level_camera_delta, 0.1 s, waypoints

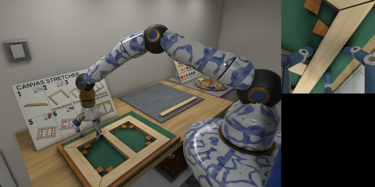R -232 488 630, -3 100 -1, -68 -1 73, 71, tips 0 -44 147, 38 22 147, -38 22 146. Base. Camera 1325, -1 42 91, 100 2 0

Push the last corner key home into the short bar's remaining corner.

R505499495500500500499t500501500i499500500m501499500 B501499500
